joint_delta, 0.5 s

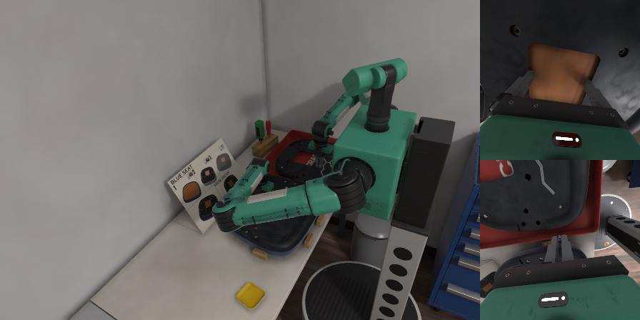R joints 84 66 -106 144 69 -80 -10, 338 -257 895, 2 -2 -100, -100 0 -2, 8. L joints 71 25 -93 104 70 -83 171, 506 44 823, 1 0 -100, -100 0 -1, 105. Torso joints 643. Base. Camera -120 1047 1877, 49 -67 -56, -84 -53 -10

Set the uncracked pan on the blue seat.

R467308505465477484662492 L500500502499504500500505 B500500500
